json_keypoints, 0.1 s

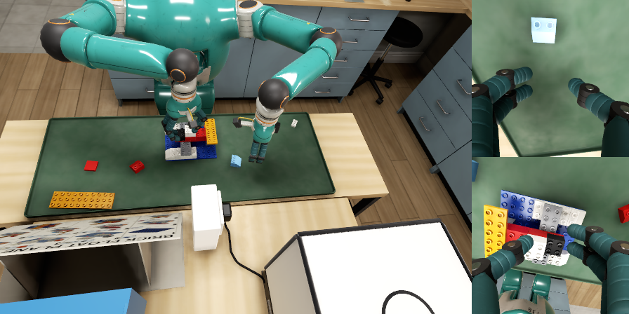R 518 -18 118, 0 0 -100, 29 -96 0, 38, tips 0 -28 145, 12 27 146, -12 27 146. L 567 190 77, 0 1 -100, -97 26 1, 40, tips 0 29 145, 12 -28 146, -12 -28 147. Base. Camera 1027 -29 778, -52 18 -83, 15 98 12
{"right": {"points": [518.4, -18.0, 238.2, 510.0, 9.4, 118.2, 526.6, -46.0, 118.3], "thumb": [0.0, -28.1, 145.1], "index": [11.5, 26.8, 146.4], "middle": [-11.5, 26.7, 146.4]}, "left": {"points": [567.4, 188.8, 196.9, 537.8, 197.4, 77.0, 596.1, 181.8, 76.7], "thumb": [0.0, 29.2, 145.5], "index": [11.5, -27.9, 146.2], "middle": [-11.5, -28.4, 146.8]}, "base": [0.0, 0.0, 0.000]}

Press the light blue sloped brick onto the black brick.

{"right": {"points": [544.5, -71.0, 234.2, 531.0, -45.6, 114.2, 557.9, -97.0, 114.3], "thumb": [0.0, -28.0, 145.2], "index": [11.5, 26.6, 146.3], "middle": [-11.5, 26.9, 146.3]}, "left": {"points": [567.6, 162.6, 190.8, 538.4, 170.8, 71.0, 596.1, 155.4, 70.7], "index": [11.5, -28.0, 146.2], "middle": [-11.5, -28.3, 146.9]}, "base": [0.1, 0.1, 0.000]}
